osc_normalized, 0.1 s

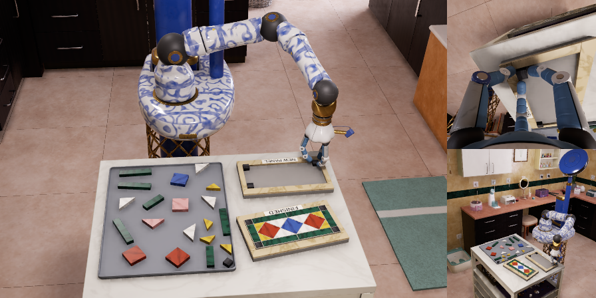R 355 449 859, 0 1 -100, 72 -70 -1, 25, tips 0 -20 147, 18 11 146, -18 10 147. Base. Camera 1767 33 2001, -79 6 -61, 7 100 1

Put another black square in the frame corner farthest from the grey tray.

[0.000, 0.000, 0.000, 0.000, 0.000, 0.000, 0.61, 0.000, 0.000, 0.000, 0.000, 0.000, 0.000, 0.000, 0.000, 0.000, 0.000, 0.000, 0.000]
